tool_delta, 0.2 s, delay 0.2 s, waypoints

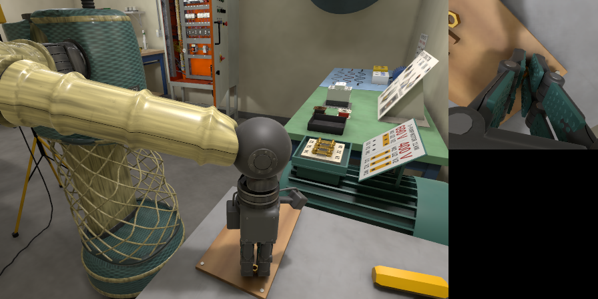R 45 390 324, 0 100 0, -1 0 -100, 8. Base. Camera 420, -1 44 90, 100 3 0

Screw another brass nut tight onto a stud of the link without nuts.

R529449462500500464492
